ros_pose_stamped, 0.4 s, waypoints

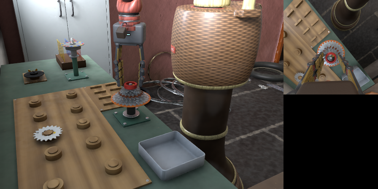R 452 343 136, 0 -1 -100, -93 37 0, 54. Camera 554 1088 421, -17 -90 -41, -98 18 0
pose: {position: {x: 0.4516, y: 0.3430, z: 0.1359}, orientation: {x: 0.561, y: -0.828, z: 0.003, w: 0.001}}
gripper: {position: 0.0539}

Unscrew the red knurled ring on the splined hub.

pose: {position: {x: 0.4514, y: 0.3432, z: 0.1357}, orientation: {x: 0.461, y: -0.888, z: 0.003, w: 0.002}}
gripper: {position: 0.0320}
